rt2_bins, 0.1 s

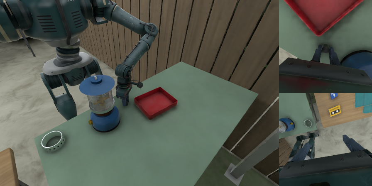R 323 -446 453, 0 0 -100, 0 -100 0, 110. L 376 132 18, 0 0 -100, 51 -86 0, 25. Base. Camera 858 -179 570, -58 50 -65, 65 76 0

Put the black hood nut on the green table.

0 128 128 128 128 128 128 0 128 128 128 128 128 128 174 128 128 128
